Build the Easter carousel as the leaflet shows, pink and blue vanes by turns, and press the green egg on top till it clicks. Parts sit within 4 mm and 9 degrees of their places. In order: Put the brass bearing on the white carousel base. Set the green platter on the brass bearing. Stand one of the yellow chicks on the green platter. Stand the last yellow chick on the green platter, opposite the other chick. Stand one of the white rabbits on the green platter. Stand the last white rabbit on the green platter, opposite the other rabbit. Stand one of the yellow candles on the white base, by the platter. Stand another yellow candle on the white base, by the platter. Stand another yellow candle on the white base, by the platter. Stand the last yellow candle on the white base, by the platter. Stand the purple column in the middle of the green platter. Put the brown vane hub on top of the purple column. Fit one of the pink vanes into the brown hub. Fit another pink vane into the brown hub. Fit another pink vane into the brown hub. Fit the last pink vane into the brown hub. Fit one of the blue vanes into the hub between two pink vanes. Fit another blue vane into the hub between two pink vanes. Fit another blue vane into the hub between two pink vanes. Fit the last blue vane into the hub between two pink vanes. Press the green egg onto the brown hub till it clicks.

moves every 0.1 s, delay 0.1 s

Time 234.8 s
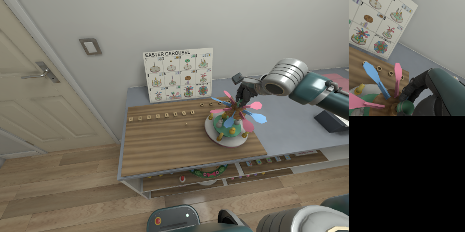C552 R570598346500600500515500599017t515531624i524561625m505566624r490543556l478542550e622554260

hold
hold
Rt500511497m501494499
hold
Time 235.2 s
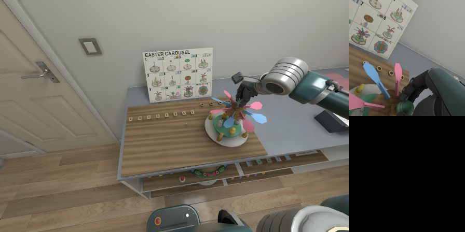C552 R569598346500600500515500599017t515531624i524561625m505566624r490543556l478542550e622554260

hold
R497501498
R497503498
R498505498
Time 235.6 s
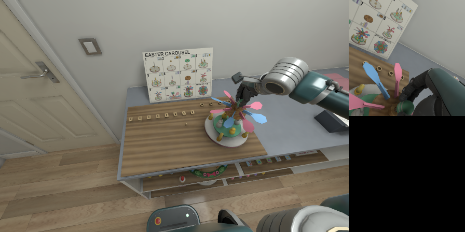C552 R569598346500600500515500599017t514531624i524561625m506566625r490543556l478542550e622554260

R499499499500500500500i500496499m499492497
hold
hold
hold
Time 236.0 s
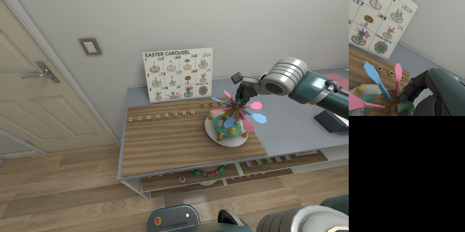C552 R569598346500600501515499599017t514531624i524560625m505566625r490543556l478542550e622554260

R499500498
hold
hold
R498499499
